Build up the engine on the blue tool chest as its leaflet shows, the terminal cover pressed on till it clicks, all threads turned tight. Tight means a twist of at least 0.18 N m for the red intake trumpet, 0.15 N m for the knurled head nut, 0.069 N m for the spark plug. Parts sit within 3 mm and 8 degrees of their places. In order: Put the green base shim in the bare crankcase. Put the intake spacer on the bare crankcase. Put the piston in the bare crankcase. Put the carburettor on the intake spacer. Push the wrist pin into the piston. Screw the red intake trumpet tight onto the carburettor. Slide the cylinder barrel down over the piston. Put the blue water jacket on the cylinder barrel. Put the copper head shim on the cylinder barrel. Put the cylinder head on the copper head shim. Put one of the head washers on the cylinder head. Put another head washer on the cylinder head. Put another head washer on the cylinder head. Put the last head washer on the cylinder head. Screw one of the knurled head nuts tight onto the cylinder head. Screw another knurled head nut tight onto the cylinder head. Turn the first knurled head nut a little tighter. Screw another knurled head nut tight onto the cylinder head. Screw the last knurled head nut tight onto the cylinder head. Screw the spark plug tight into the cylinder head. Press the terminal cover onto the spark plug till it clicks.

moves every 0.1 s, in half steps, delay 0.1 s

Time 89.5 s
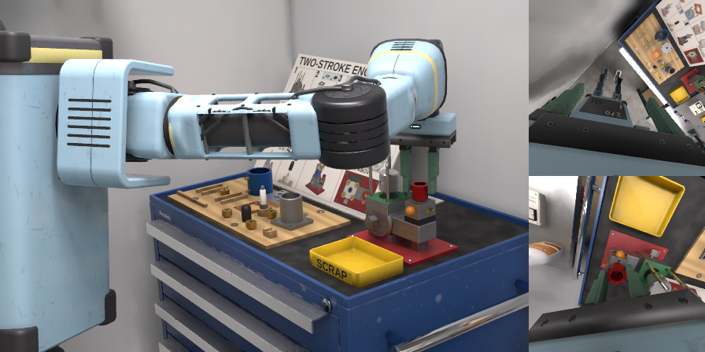C517 R560611580501600500415500553031e525565511 L425524648499600500592501462110e357495626

R500504500500614500500
R500504500500612500500
R500504500501612502500e501508502 Le500498500
R502504499501612502500
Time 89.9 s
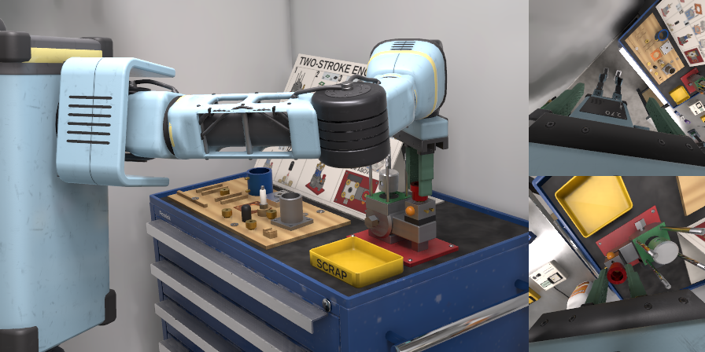C517 R560611580501600500482500598031e525564511 L425524648499600500592501462110e357495626

R502502499500616500500
R502504499500614500500
R502504499500612500500
R502504499500610500500
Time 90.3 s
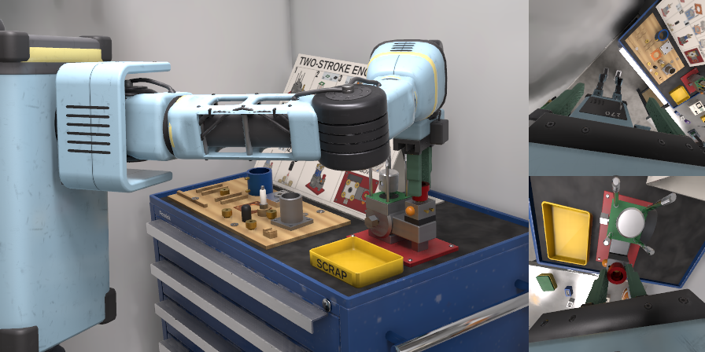C517 R560611580500600501562499579031e526565511 L425524648499600500592501462110e357495626

R502504499500612500500
R500504500501604502500
R500502500501564502500
R500502500500524500500
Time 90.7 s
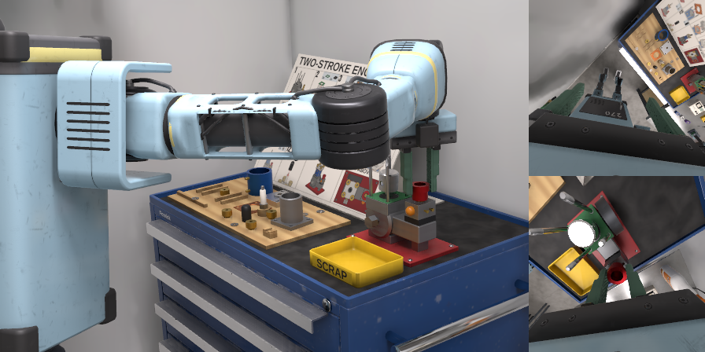C517 R560611580500600501600500510031e526565511 L425524648499600500592501462110e357495626

hold
hold
R499502498500498500510
R500502500500498500507
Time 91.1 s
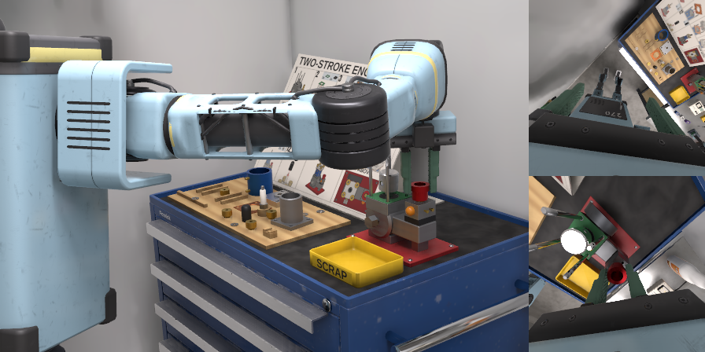C517 R560611580500600501600500499031e526565511 L425524648499600500592501462110e357495626

hold
R500500500
R500500500500494500500
R500500500500454500500
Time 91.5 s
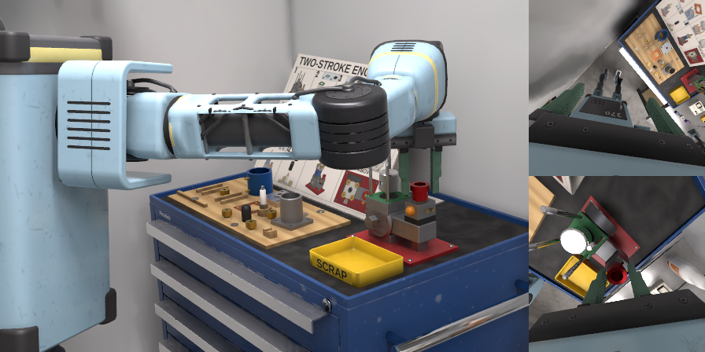C517 R560612580500600501600500500038e525565511 L425524648499600500592501462110e357495626

R500500500500412500500
R500500500500394500500
R502500499500390500500
R500500500499388498500
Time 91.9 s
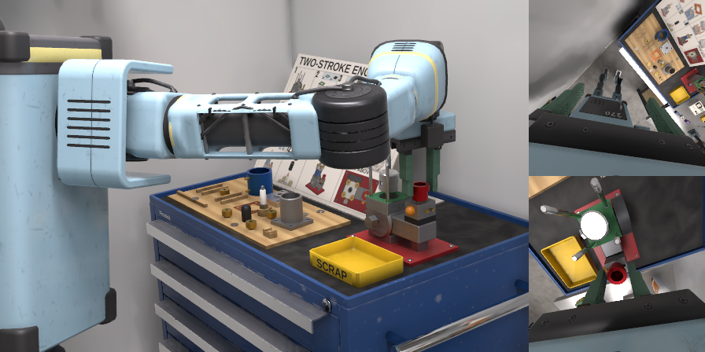C517 R560612580500600501586500551038e525564511 L425524648499600500592501462110e357495626

R500500500499388498500
R500500500500388500500e502506499
R500500500500390500500
R500500500500390500500
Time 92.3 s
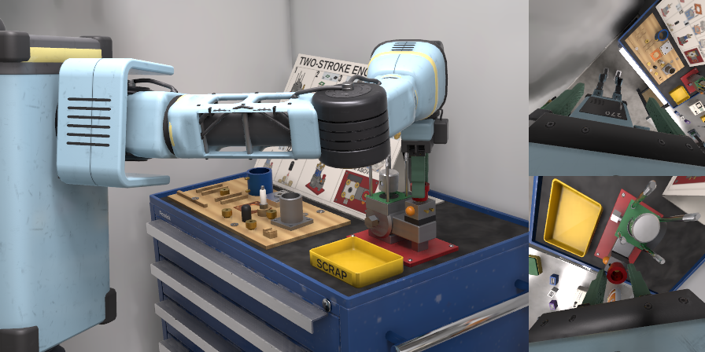C517 R560612580500600500519500598038e526565511 L425524648499600500592501462110e357495626

R500498500500388500500
R500500500500388500500
R500500500499388498500
R500500500499390498500
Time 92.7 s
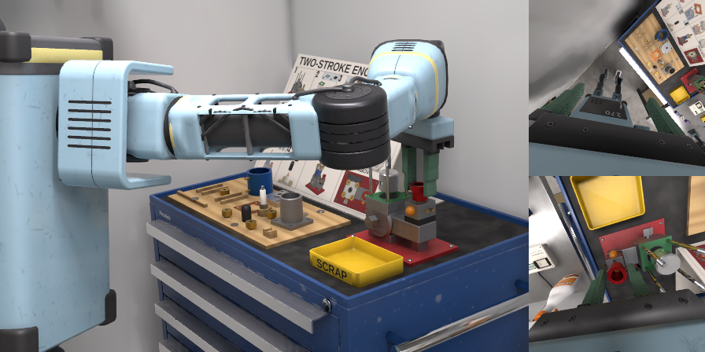C517 R560611580500600500440500580038e526565512 L425524647499600500592501462110e357495626

R500500500500390500500
R500500500500388500500
R500500500500388500500
R500500500500390500500
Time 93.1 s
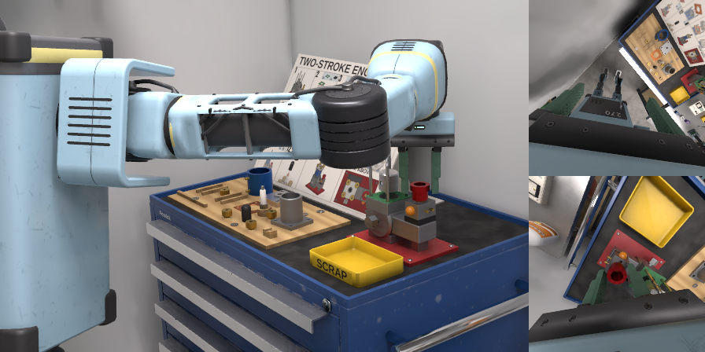C517 R560611580500600500400500509038e526564511 L425524648499600500592501462110e357495626

R500500500500390500500e500506500 Le500498500
R500500500500390500500
R501498502500388500500
R500504500498388501500
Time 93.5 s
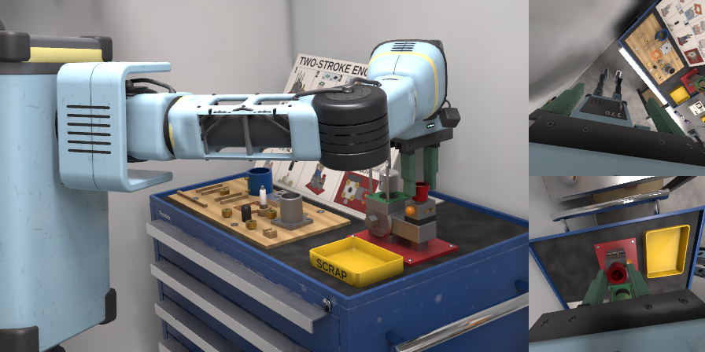C517 R560611580500600501426501433038e525565511 L425524647499600500592501462110e356495626

R500500500500390500500
R500500500500390500500
R500498500500390500500
R500500500500388500500
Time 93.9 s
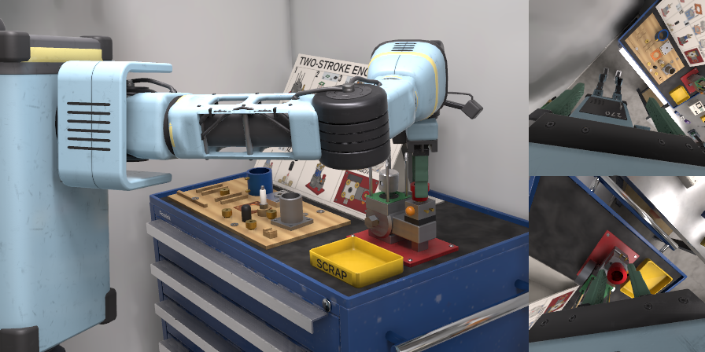C517 R560611580500600500500500400038e526565512 L425524648499600500592501462110e357495626

R500500500500396500500
R500500500500436500500
R500500500500478500500
hold
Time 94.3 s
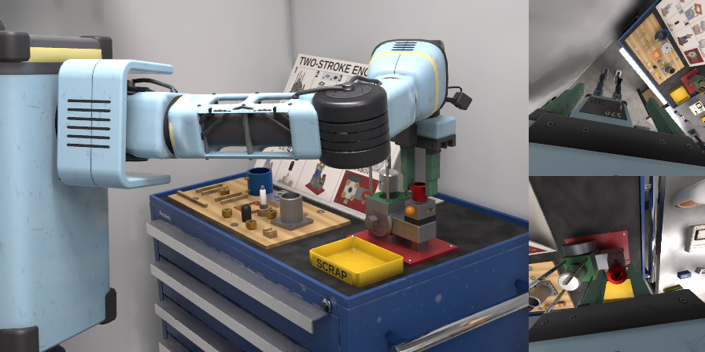C517 R560611580500600500564500423038e526565512 L425524648499600500592501462110e357495626

hold
R500500500500500500481
hold
hold
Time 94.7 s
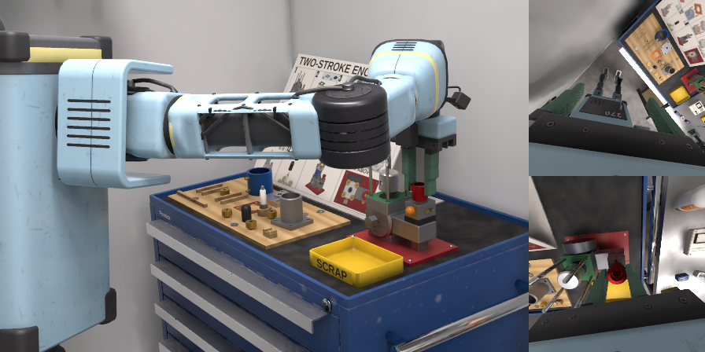C517 R560611580500600501565500424031e526565512 L425524648499600500592501462110e357495626

hold
R500500500500508500500
R500500500500546500500
R500500500500588500500
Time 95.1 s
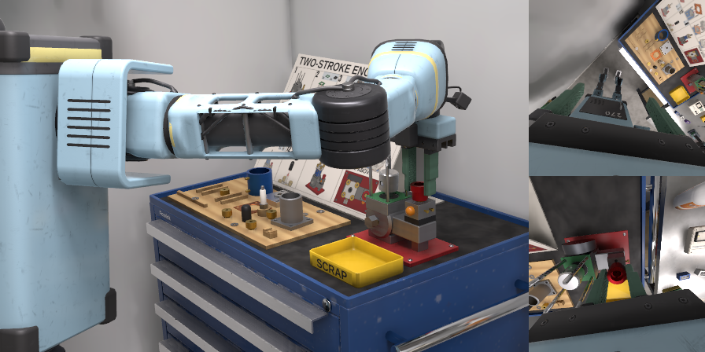C517 R560611580500600500560500420031e526565512 L425524648499600500592501462110e357495626

R500500500500606500500
R500500500500610500500e501506497
R500500500500612500500
R500500500500612500500
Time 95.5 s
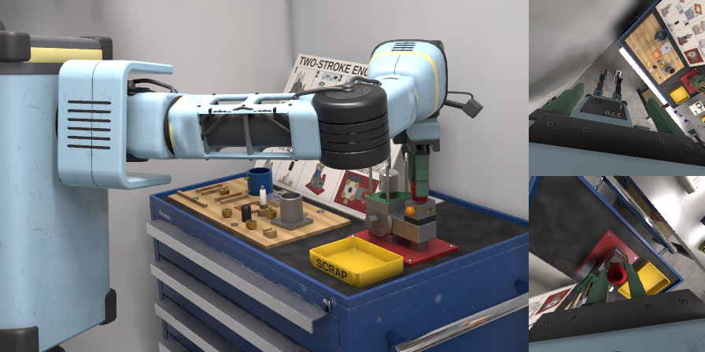C517 R560611580500600500485500401031e526565512 L426524648499600500592501462110e357495626

R500500500500612500500
R500500500500612500500
R500500500500610500500
R500500500500610500500
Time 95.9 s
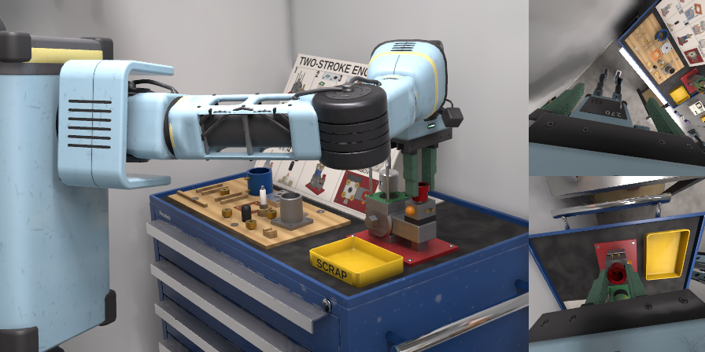C517 R560611580500600500417500445031e526565512 L425524647499600500592501462110e357495627

R500500500500612500500
R500500500500612500500
R500500500502612499500
R500500500502610499500
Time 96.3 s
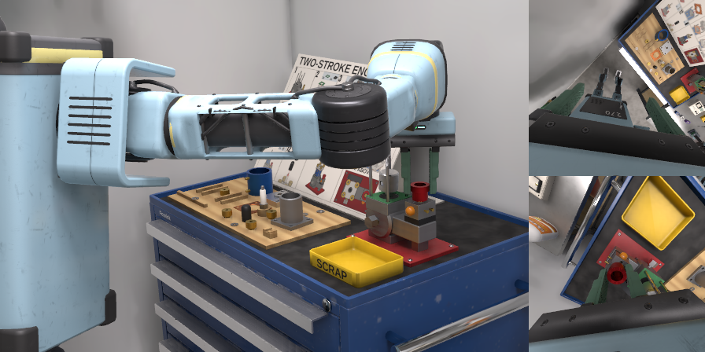C517 R560611580500600500403500525031e526564512 L425524648499600500592501462110e357495627

R501500502501610502500e501506502 Le500498500
R500500500501610502500
R501500502500612500500
R500500500500612500500
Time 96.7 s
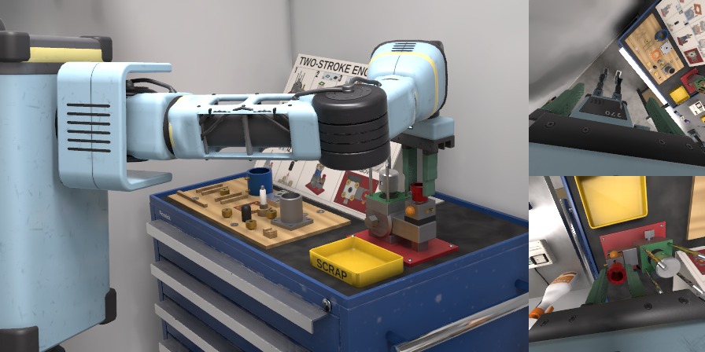C517 R560612580500600501453500588031e525565511 L425524647499600500592501462110e356495626

R502500499500610500500
R502500499500610500500
R502500499500612500500
R502500499500612500500
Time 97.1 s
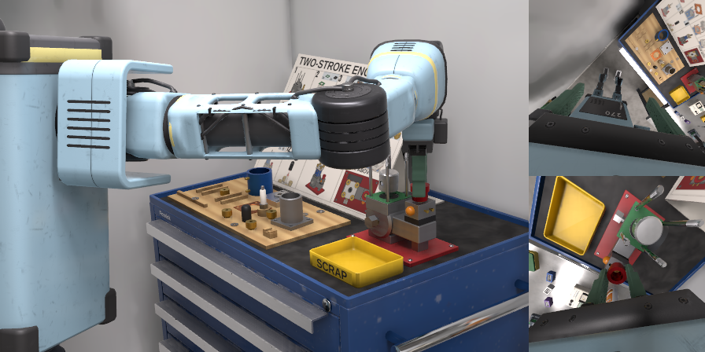C517 R560612580500600500534500594031e526565511 L425524648499600500592501462110e357495627

R502500499500612500500
R502500499500610500500
R502500499500610500500
R502500499500604500500e501506497
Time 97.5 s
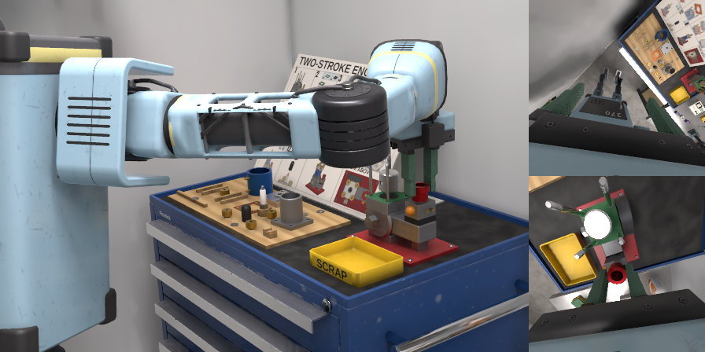C517 R560612580500600500593500538031e526564512 L425524648499600500592501462110e357495627

R500500500500566500500 Le500496496
hold
hold
R500500500500500500500
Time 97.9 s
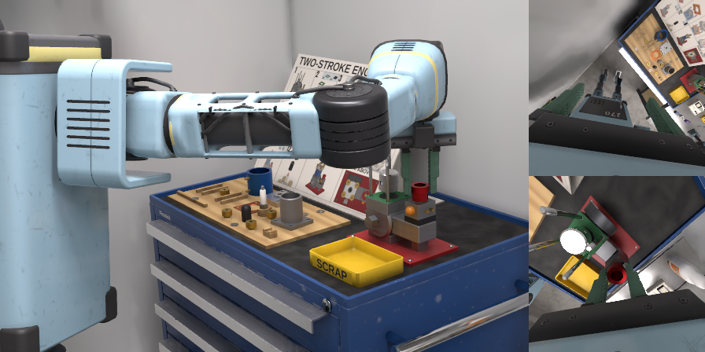C517 R560612580500600500600500499031e526564511 L426524647499600500592501462110e356494626

R500500500500500500510
R500500500500500500507
R501500497500492500500
R499500498500454500500
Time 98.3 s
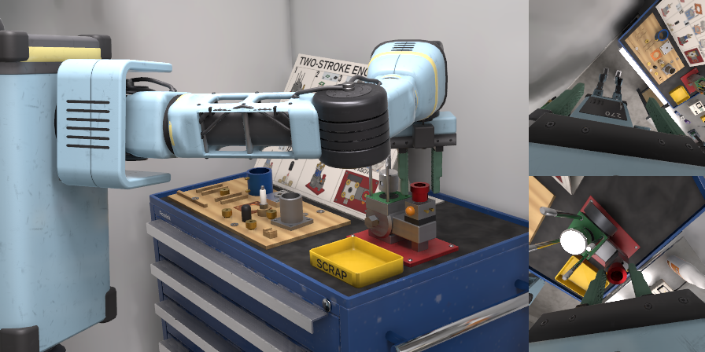C517 R560612580500600500600500500041e526564512 L426524648499600500592501462110e357495626

R500500500500412500500
R501500502500392500500
R500500500500390500500e502506499
R500500500500390500500
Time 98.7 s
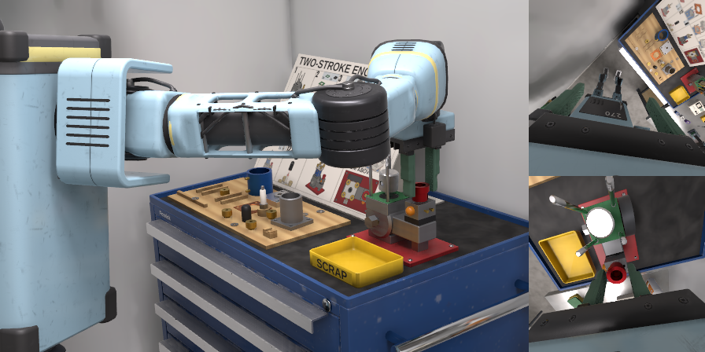C517 R560612580500600500580500560038e526564512 L425524648499600500592501462110e357495626

R500500500500390500500
R500496500502390499500
R499500498500388500500
R500500500499388498500
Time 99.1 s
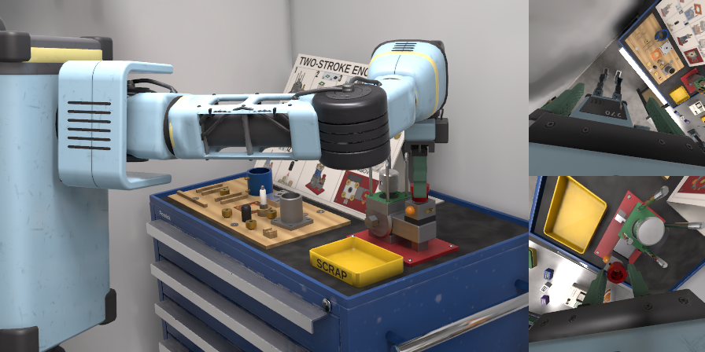C517 R560611580500600501510499600038e526565511 L425524647499600500592501462110e357495626

R501500502499388498500
R500500500500390500500
R500500500500390500500
R500500500500390500500
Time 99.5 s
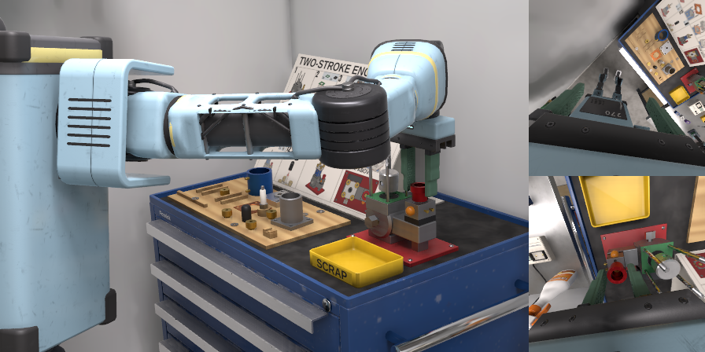C517 R560611580500600500432500574038e526565512 L425524648499600500592501462110e357495626

R500500500500390500500
R500500500500388500500e500506500 Le500498500
R500500500500388500500
R501498502500390500500
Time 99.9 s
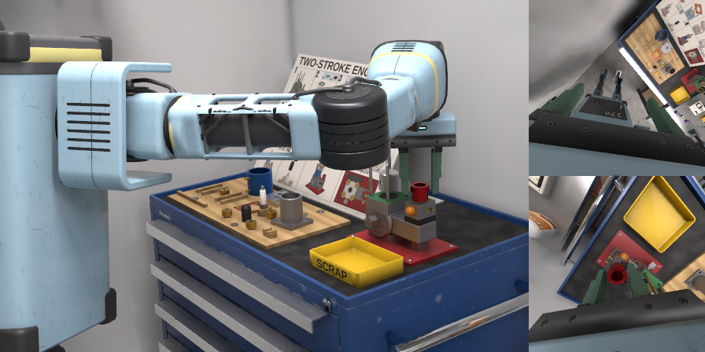C517 R560611580500600501400500499038e526565511 L425524647499600500592501462110e357495626

R500504500500390500500
R500500500500388500500
R499498498500390500500
R500500500500390500500
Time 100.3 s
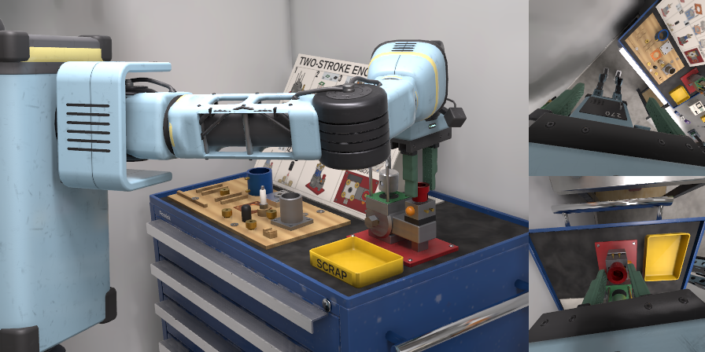C517 R560611580500600500434500425038e526565512 L426524648499600500592501462110e357495626

R500500500500390500500
R500500500500390500500
R500500500500388500500
R500500500500388500500
